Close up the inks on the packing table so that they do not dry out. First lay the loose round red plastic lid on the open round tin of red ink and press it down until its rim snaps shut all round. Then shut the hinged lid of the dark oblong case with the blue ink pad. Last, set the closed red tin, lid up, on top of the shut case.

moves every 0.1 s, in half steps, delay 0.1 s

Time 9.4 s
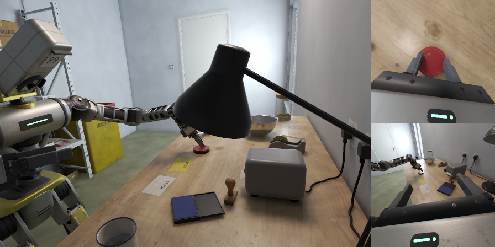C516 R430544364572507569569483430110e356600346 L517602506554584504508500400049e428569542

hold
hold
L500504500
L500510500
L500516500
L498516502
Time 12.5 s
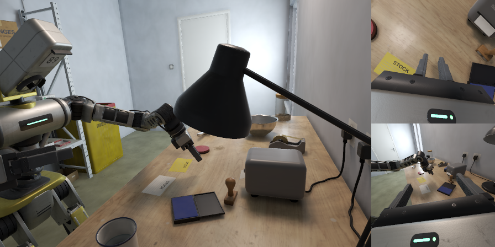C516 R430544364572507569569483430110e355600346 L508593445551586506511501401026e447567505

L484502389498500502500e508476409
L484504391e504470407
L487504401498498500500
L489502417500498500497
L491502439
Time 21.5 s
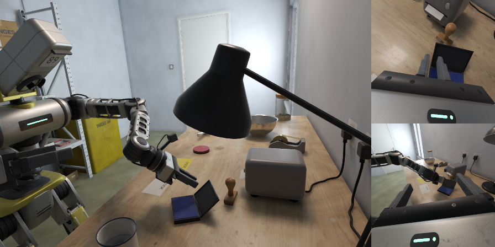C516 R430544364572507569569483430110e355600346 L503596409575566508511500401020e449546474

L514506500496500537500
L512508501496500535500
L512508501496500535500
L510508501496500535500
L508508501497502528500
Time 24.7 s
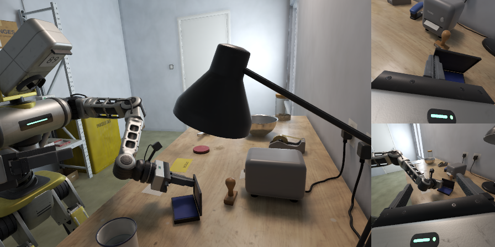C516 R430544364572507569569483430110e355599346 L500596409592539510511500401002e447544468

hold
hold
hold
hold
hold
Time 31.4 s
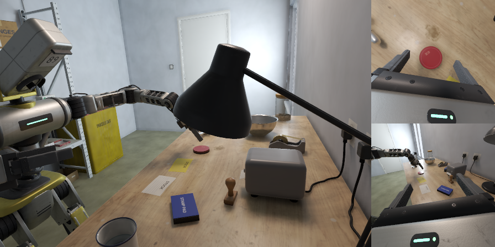C516 R430544364572507569569483430110e355600347 L513590505553585505509500400110e428540548

hold
hold
L504518500500500500496
L508536501500500500492
L510550501
L510554501
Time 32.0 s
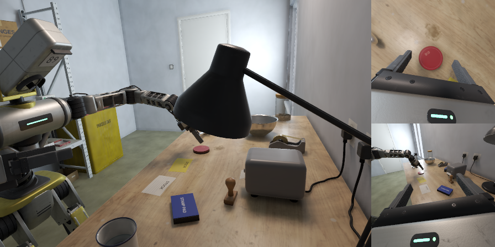C516 R430544364572507569569483430110e355600347 L514593505553585505509500400102e429541548

L508552499
L506544501
L502530500
L500516500500500500497
hold
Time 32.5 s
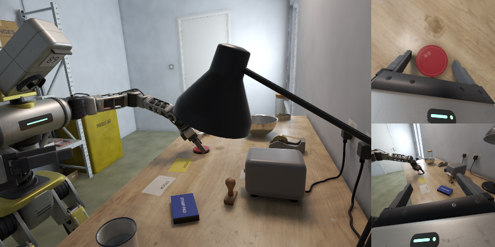C516 R430544364572507569569483430110e355600347 L516606505553585505509500400102e431544546

hold
L500500500500500500477
hold
hold
hold
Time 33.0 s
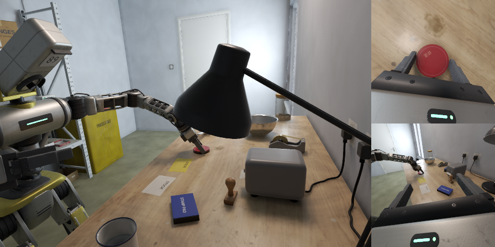C516 R430544364572507569569483430110e355600347 L516607505552585505509500400081e431544546

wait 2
L497480492500502500500
L494460479500506500500
L486456447500512500500
L477466418500518500500
Re500500498 L471476401500520500500e521488476
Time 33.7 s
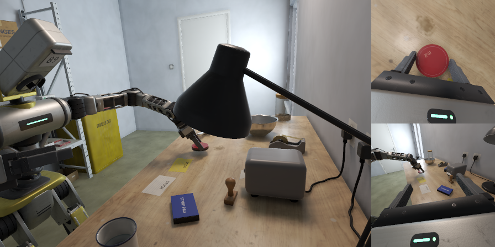C516 R430544364572507569569483430110e355600347 L514600497553585501502500400081e432543545

L469484397500522500500e525490471
L469490395498524500500e528494465
L471498395498524500500e530494459
L471500395500524500500
L468500393500524500500
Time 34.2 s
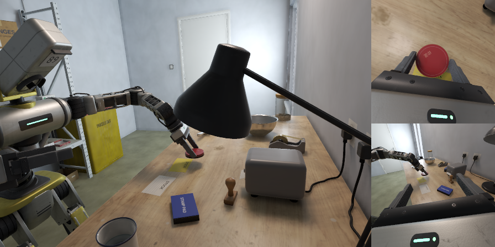C516 R430544364572507569569483430110e355600346 L506597472552585491483500401081e439540537

L466500393498522500500
L467502395498522500500
L469500395500524500500
L469500395500524500500e527498431
L469500395500524500500e523496431
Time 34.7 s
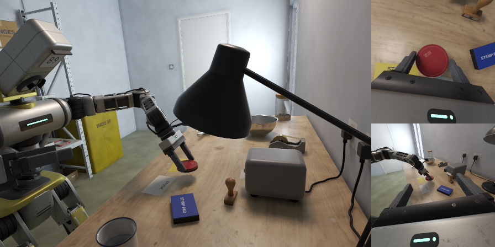C516 R430544364572507569569483430110e355600346 L497597440548585479460500408081e447541522

L469500395500524500500e519496430
L469502397500522500500
L469500399500522500500
L470498407498522500500
L473500418498518500500
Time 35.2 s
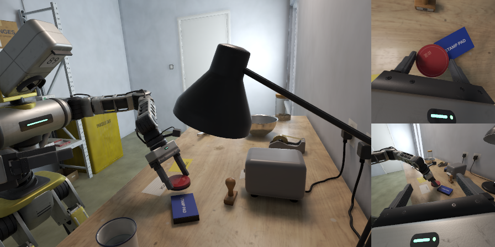C516 R430544364572507569569483430110e356600346 L489598415543585470443500418081e452541501

L481500440498512498500
L490498461500508498500
L496498482500504500500
hold
hold
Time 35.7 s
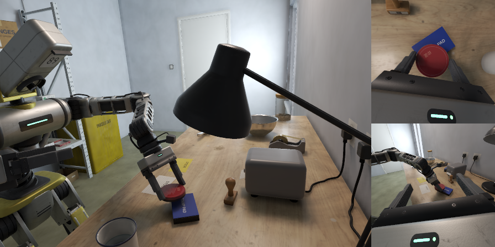C516 R430544364572507569569483430110e356600346 L485597400540585465435500424081e452542490

hold
hold
L515504488
L529510475
L535512468
L533510470
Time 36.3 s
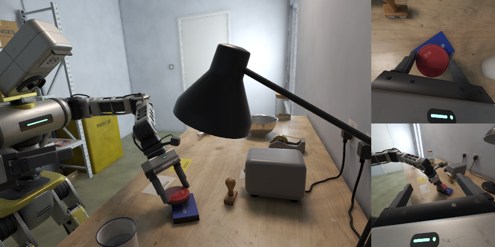C516 R430544364572507569569483430110e356600346 L488599398540585465435500424081e452543487

L522510482
L509514491
L504512498
L502508500
L500504500
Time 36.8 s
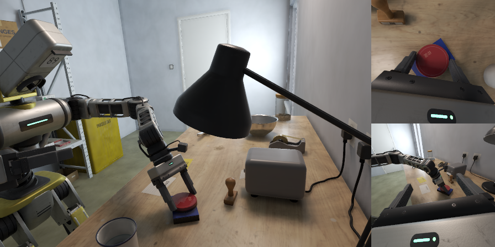C516 R430544364572507569569483430110e356600346 L493602393540585465435500424081e451546481

hold
hold
L500500500500500500521
hold
hold
hold
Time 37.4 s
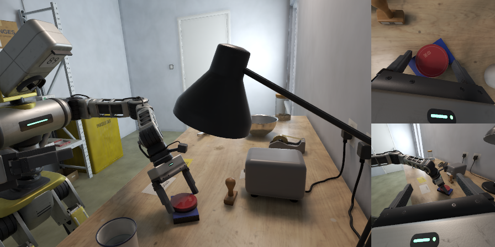C516 R430544364572507569569483430110e356600346 L493602393540585465434500424102e451546481

L500490500
L500472500
L496446504500500500504e503466510
L489424509e502452516
L485414514
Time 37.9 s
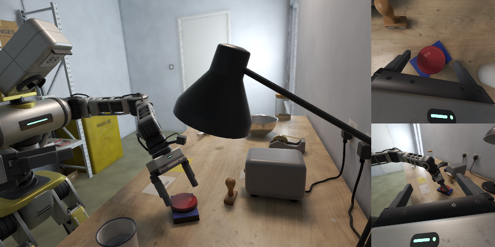C516 R430544364572507569569483430110e355599346 L492594394540585465434500424106e451543482

L483418514500500500503
L485428514500500500504
L489450509
L494472505
hold
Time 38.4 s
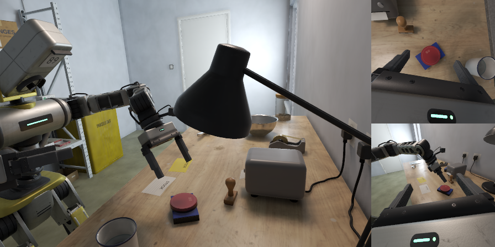C516 R430544364572507569569483430110e355600346 L488576397540585465435500424110e451532487

hold
L500500500
hold
hold
hold
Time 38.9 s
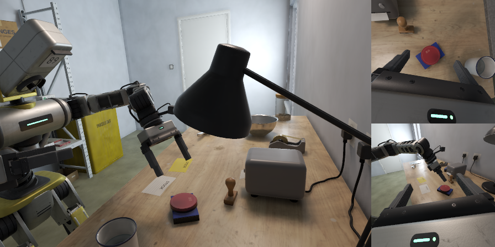C516 R430544364572507569569483430110e355600346 L488575397540585465435500424110e451531487

hold
hold
hold
hold
hold
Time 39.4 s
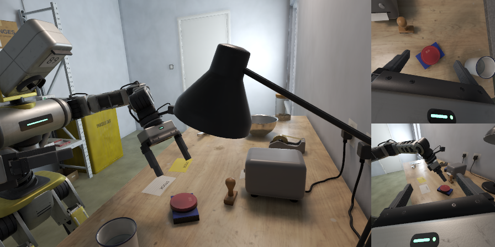C516 R430544364572507569569483430110e355600346 L488575397540585465435500424110e451531487

done
